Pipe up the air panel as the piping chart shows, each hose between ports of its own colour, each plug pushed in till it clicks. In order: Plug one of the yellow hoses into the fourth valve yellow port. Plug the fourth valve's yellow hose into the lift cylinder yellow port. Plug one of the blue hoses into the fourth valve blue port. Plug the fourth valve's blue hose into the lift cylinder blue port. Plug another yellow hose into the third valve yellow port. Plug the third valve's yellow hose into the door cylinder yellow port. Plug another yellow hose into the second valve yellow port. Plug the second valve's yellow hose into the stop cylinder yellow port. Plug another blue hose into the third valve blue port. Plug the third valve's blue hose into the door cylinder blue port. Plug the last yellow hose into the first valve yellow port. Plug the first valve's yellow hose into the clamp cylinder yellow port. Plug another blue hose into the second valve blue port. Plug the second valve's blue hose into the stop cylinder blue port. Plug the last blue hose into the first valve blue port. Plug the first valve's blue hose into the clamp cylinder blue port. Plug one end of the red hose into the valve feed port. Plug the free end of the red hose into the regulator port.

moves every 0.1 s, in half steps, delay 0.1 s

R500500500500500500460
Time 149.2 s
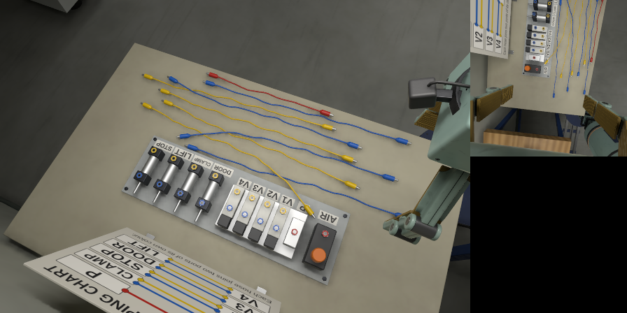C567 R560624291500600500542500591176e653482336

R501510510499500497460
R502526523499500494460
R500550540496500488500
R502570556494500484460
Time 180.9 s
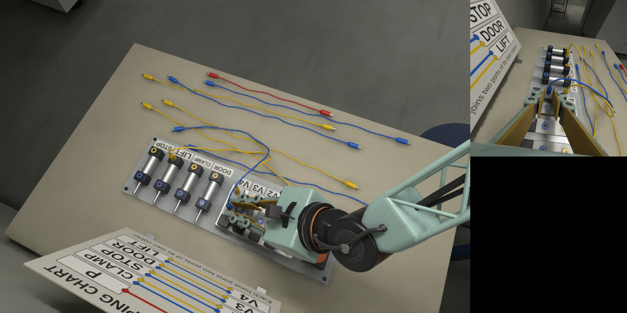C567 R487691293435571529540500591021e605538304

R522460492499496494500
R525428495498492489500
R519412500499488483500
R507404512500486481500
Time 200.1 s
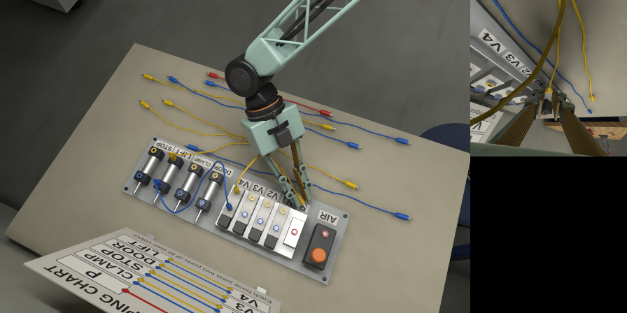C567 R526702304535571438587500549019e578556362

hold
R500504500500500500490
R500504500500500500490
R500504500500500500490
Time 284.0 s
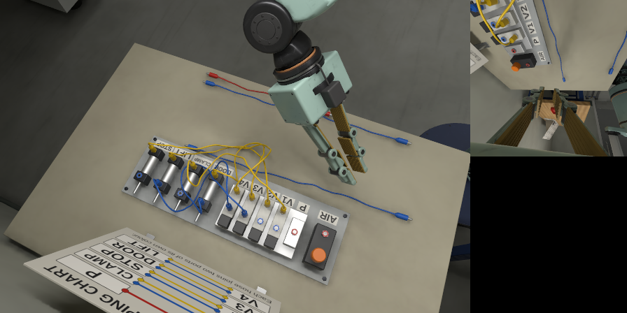C567 R552662306549570448568507573027e597524360

R598546463505472496500
R595554464504472498500
R589562465504472498500
R581572467506472499500
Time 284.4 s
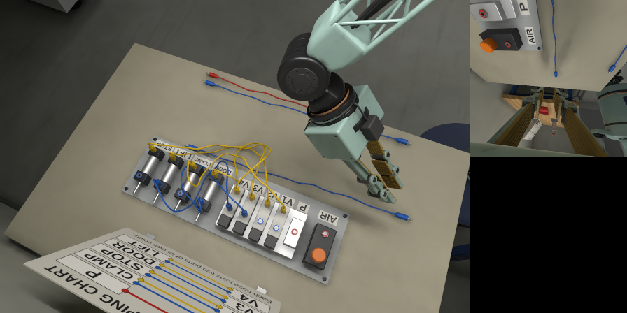C567 R572672299558570460553504584027e599523349

R572580470506472499500
R557590478504478498500
R540592486504484498500
R522570492503490499500
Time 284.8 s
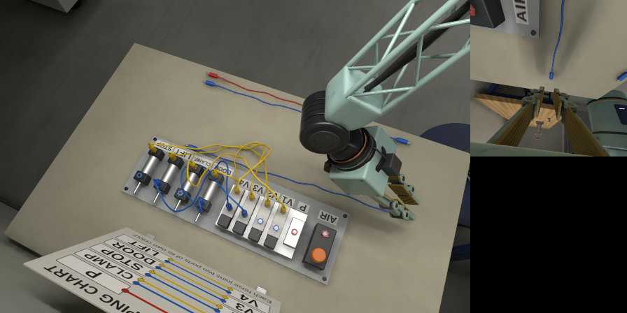C567 R586690293566570472538501593027e596532336

R510544495503494502500
R504520498
hold
hold
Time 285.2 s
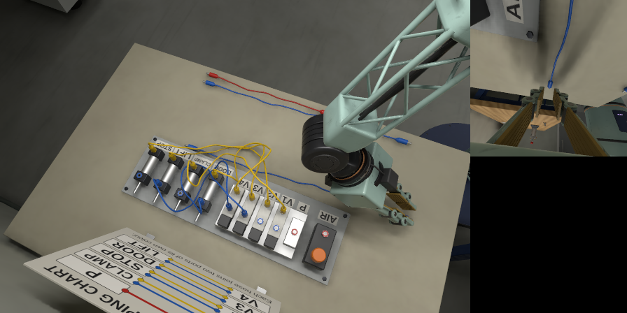C567 R589699292567570476534500594027e592539331

hold
R499512502500502500493
R499524502
R499526502
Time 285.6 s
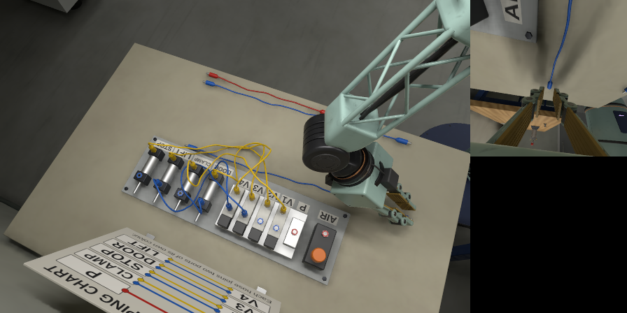C567 R588701292567571476535500594024e591541331

R500518500
R500512500
R500508500
hold
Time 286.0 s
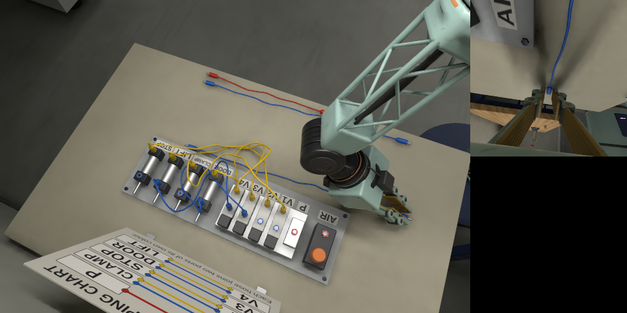C567 R588704292567570476535500594020e590543331

R500500500499500502480
R500500500
R500500500500500500500
hold
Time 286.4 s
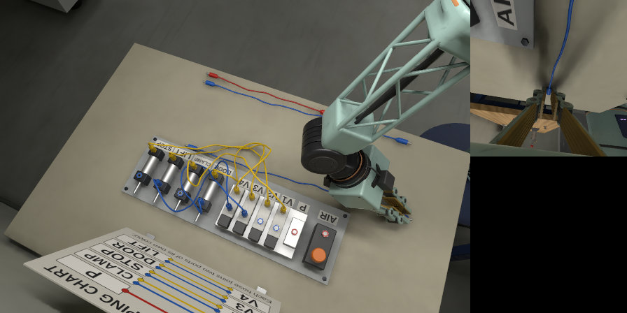C567 R588704292566571475535500594013e590543331

R500500500
hold
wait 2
R496478500504502505500
R488454500507504512500
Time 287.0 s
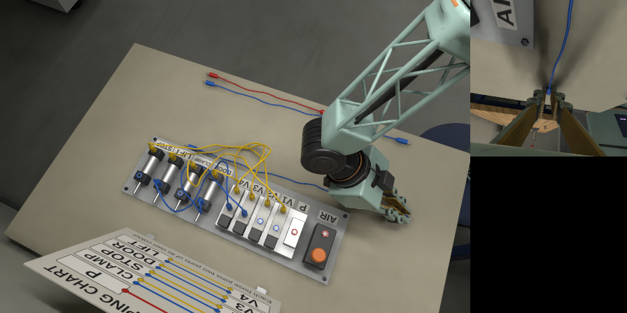C567 R588704292566571475535500594012e590543331

R473432497515504521500
R456426495520504527500
R441430493525502531500
R430438490525502531500
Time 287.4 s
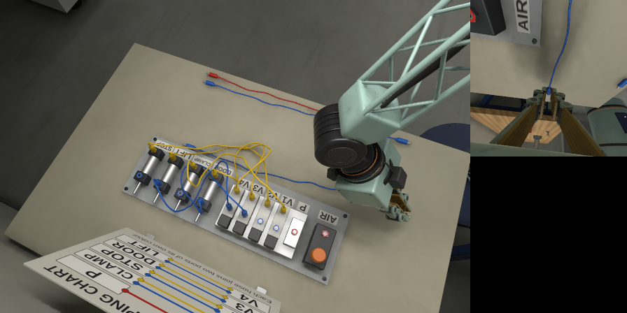C567 R581690292553583481539496592012e604523329

R422444488525502531500
R414446490524504532500
R405450489523504534500
R398454489522506533500
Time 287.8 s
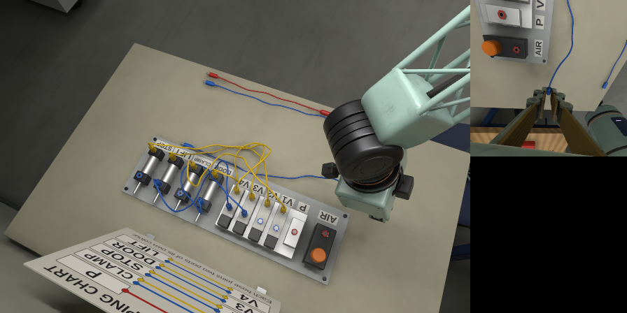C567 R567679290537593494542490590012e612516326

R395460489520506535500
R392464490519504536500
R393468488521504537500
R395474489521504537500
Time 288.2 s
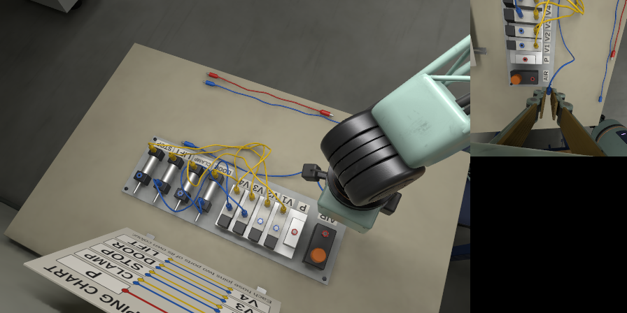C567 R545670288515599506549487586012e616513322

R399482487520504539500
R405488489519502541500
R414496490521502542500
R424502492520502544500
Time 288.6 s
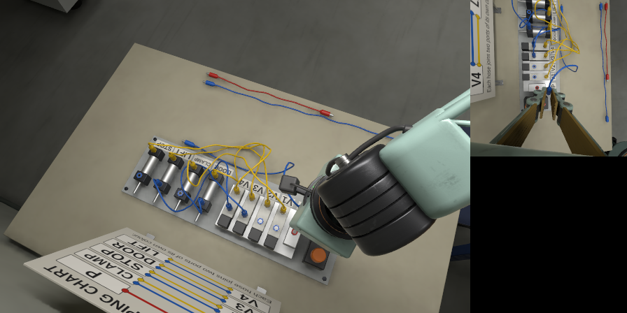C567 R524665286492598519555488583012e617516315

R434514491518502542500
R446524491518502542500
R459536493517502540500
R473546494517502540500
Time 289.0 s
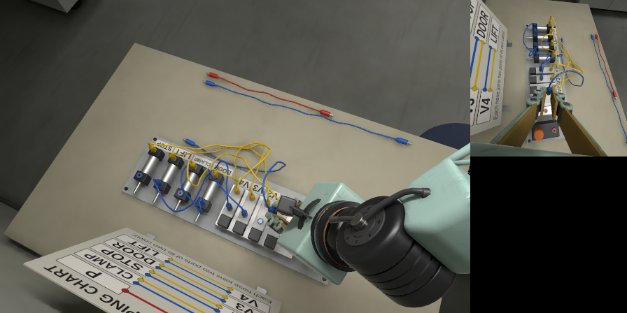C567 R508669284465588533560494580012e617522304

R484564495517502537500
R491574492515502531500
R497564493512502522500
R500544496509500513500
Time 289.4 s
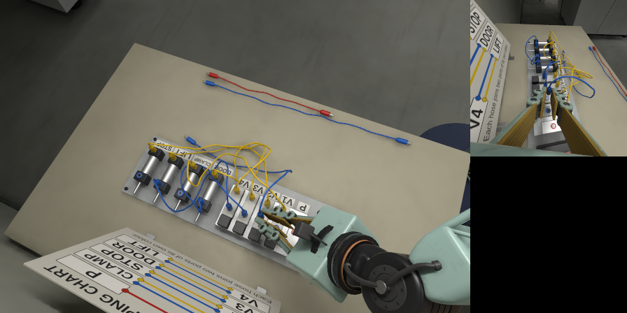C567 R505682283448574542563500578012e615534293

R503522499
hold
hold
R500500500
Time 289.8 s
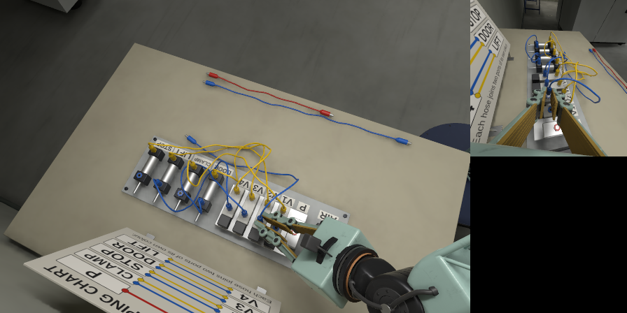C567 R505686283444570544562500578012e614536291

hold
hold
R499506502
R500512504
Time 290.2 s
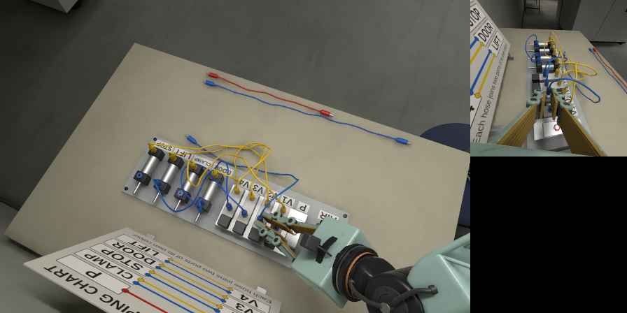C567 R505686283445571544562500578012e614536291

R501514503
R500512500
R500514500
R500518500
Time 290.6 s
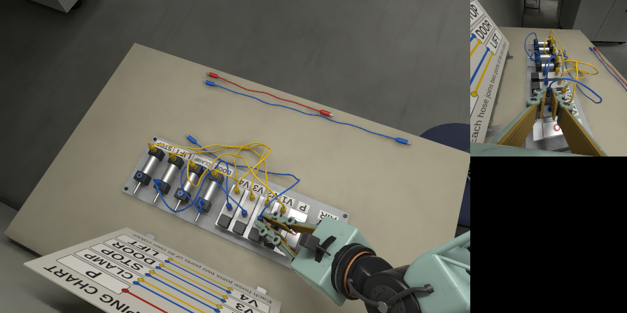C567 R505688283445571544562500578012e613538291

R500522500
R500526500
R500528500
R500530500
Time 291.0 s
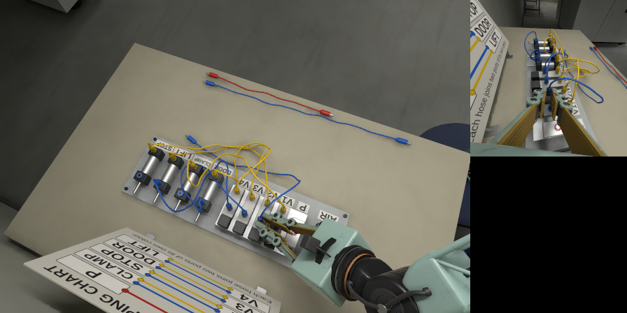C567 R505690283444570545562500578012e613540289

R500522500
hold
hold
R499510502
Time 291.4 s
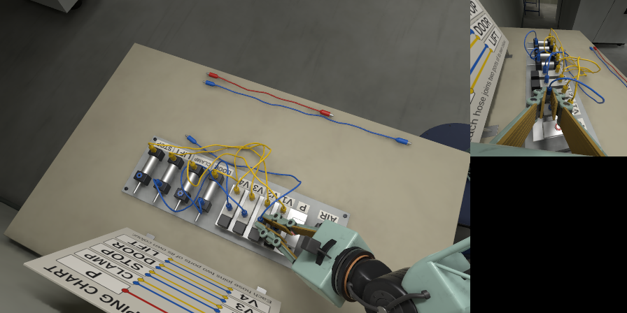C567 R505691283443569545563500578012e612541289

R499502502498500496510
R499500502498500496508
hold
hold
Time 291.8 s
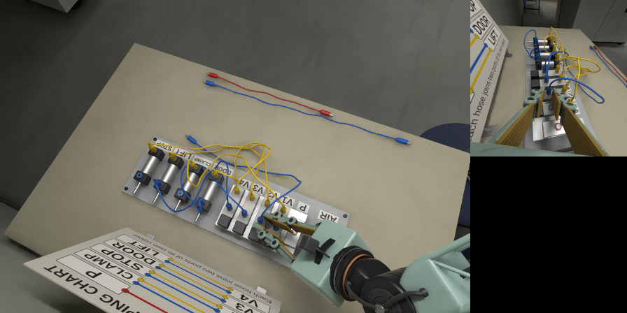C567 R505691283445570544563500578021e612540290

hold
hold
R510480492
R519456486498500499500
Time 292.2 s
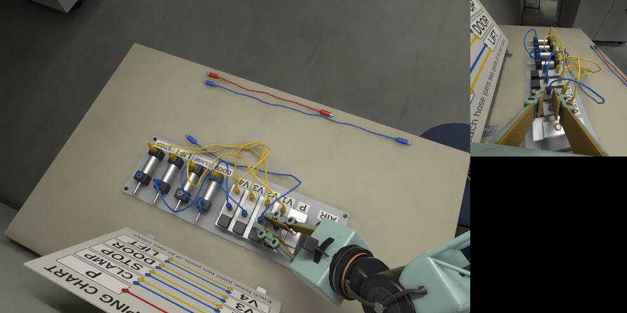C567 R506690283445571544563500578021e613539290

R521422485498500496500
R512404496497500493500
R496394514497500493500
R479398532496500495500
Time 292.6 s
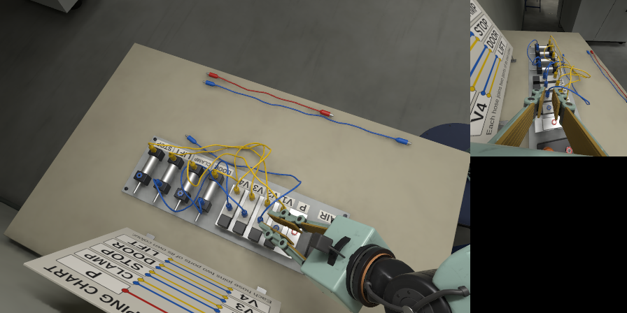C567 R508671282446573542562500579021e621525295

R463412550496502495500
R450424563495502497500
R439442572
R435458579498502499500
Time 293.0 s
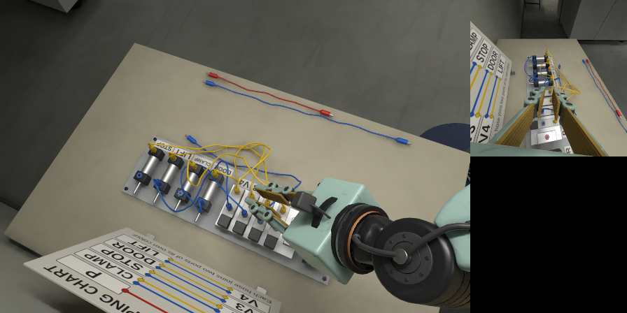C567 R498654295448576540562501578021e621516308

R428476582
R429488585500502500500
R427504586499500502500
R429516585499500502506
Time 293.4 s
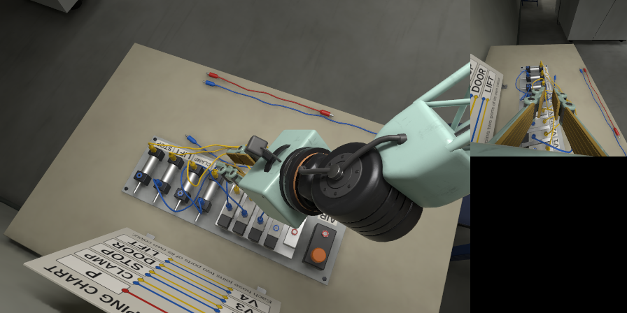C567 R483651312450577540563501577021e613518319

R430530583499500502500
R430540579497500501500
R437552576
R439562572499498502500
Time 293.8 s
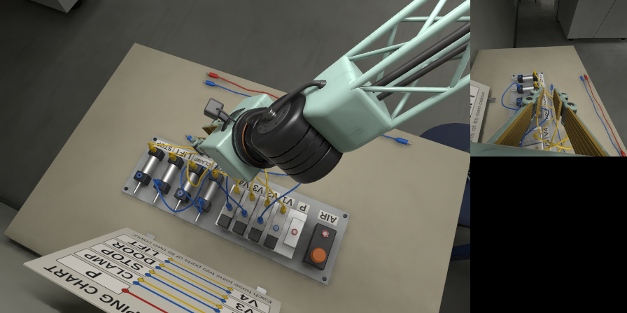C567 R470658328452579539564501577027e605524327

R444574564498498499500
R449582557
R456592550497498501500
R467600540498498499500
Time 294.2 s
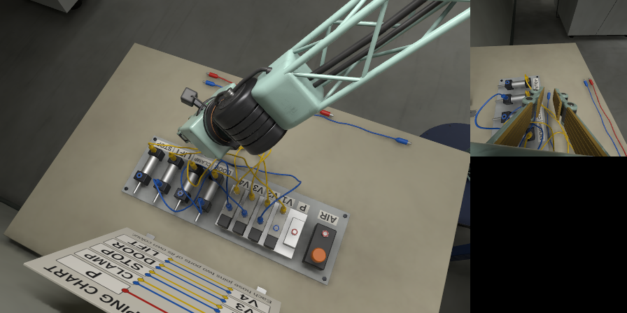C567 R459674341454580538564500577027e593537334

R476602530498498499500
R484602518498498499500
R491578511
R496550502499500502500
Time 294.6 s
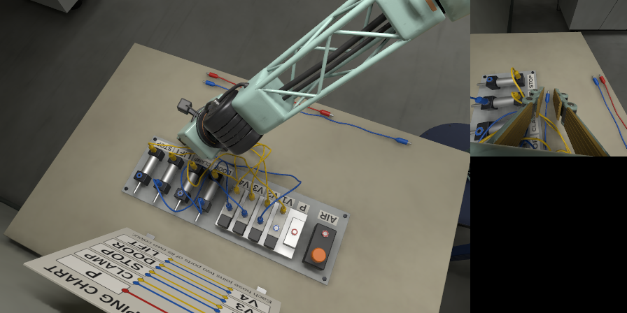C567 R453696348456582537564499577027e582555338

R501520498
hold
R501502498
hold
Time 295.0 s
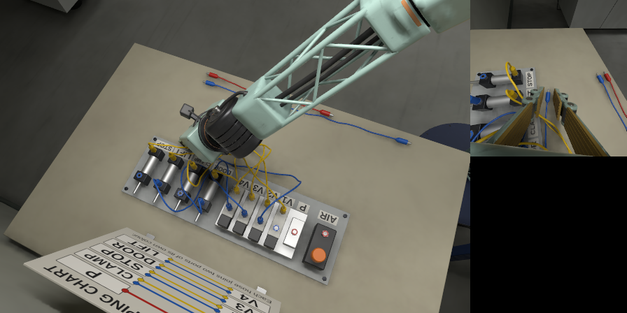C567 R453698347456582537564500577027e581556338

hold
hold
R501514498500500500493
R501526498
R500528500
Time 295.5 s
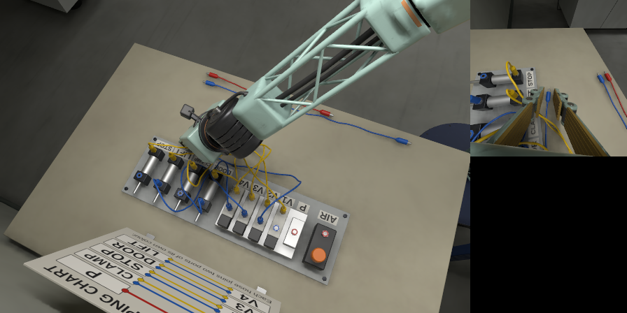C567 R454699347456582536564500577026e581557338

R500518500
R498508499
R498506499
R500502500
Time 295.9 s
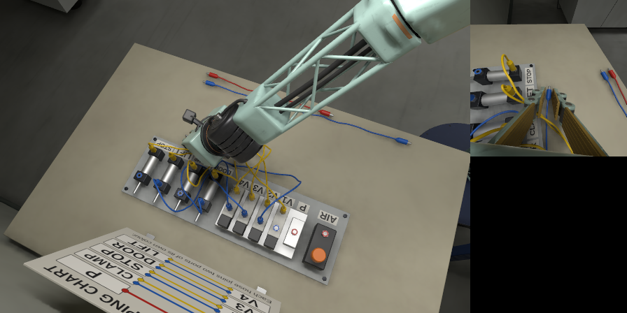C567 R454704347456582537564500577020e580560337

hold
R500500500500498500480
hold
hold
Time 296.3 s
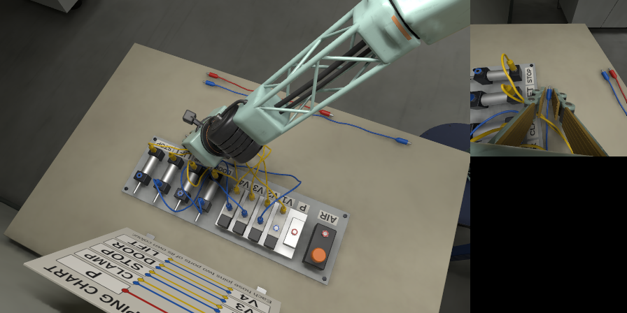C567 R453704347455582536563500577020e580560337

hold
hold
hold
hold
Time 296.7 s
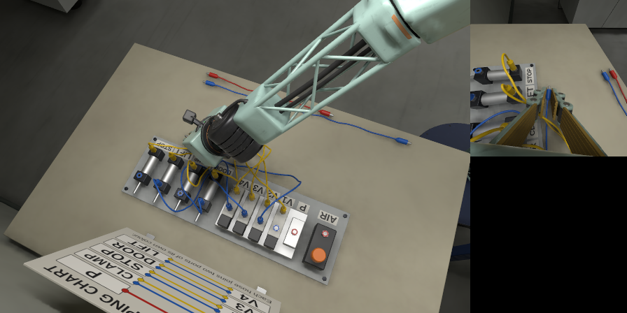C567 R453704347455582536563500578012e580560337

hold
R500476500497502501500
R498450499494504501500
R494418494487510501500
R488404490481516500500
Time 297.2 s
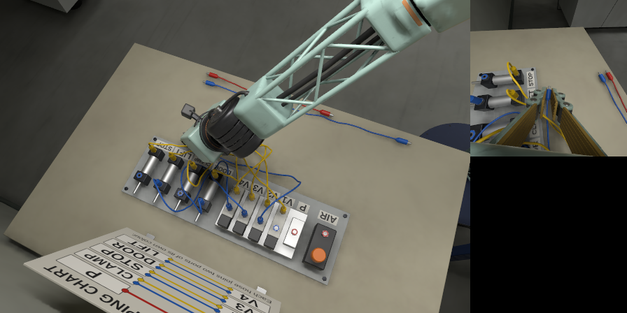C567 R453697347455582535565503576012e581556338

R483398486476520501500
R476402482471524500500
R471416479468524501500
R470424476467522500500
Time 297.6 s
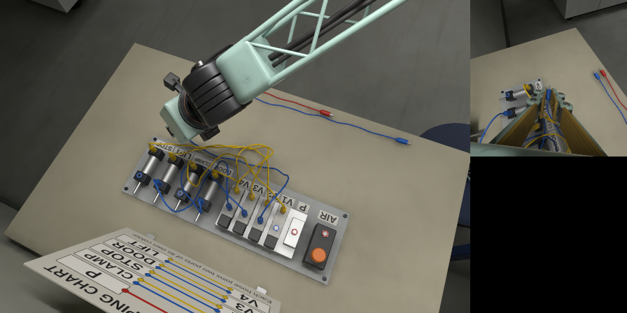C567 R449676343459587527576517563012e585546342

R469430475467520500500
R465434473465520499500
R462442471463518498500
R462448471463516498500
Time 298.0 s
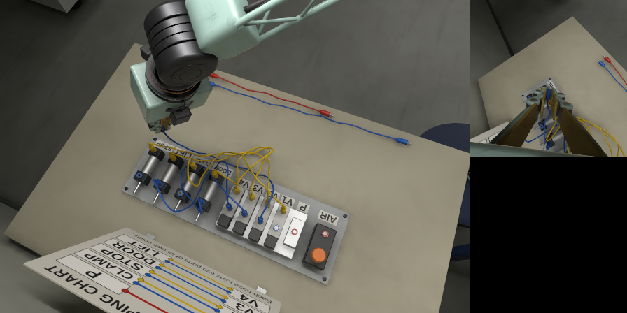C567 R442660337464593510586529542012e584547347

R460454470461516498500
R460462470461516498500
R461470472461514498500
R464480472461514498500
